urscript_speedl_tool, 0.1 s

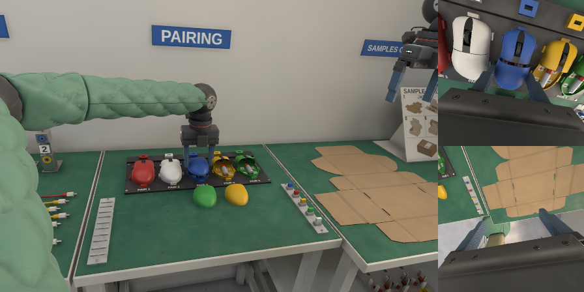R 494 162 677, 0 100 0, 96 0 27, 110. L -31 443 762, 0 100 0, 97 0 24, 64. Base. Camera 494, 3 45 89, 100 -8 0

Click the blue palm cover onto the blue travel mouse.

speedl(in_tool([0.000, 0.000, 0.000, 0.00, 0.00, 0.00]), a=5) # right
rq_move(0) # right
speedl(in_tool([0.000, 0.005, 0.028, 0.05, -0.02, 0.00]), a=5) # left
rq_move(131) # left
set_base([0.000, 0.000, 0.00])
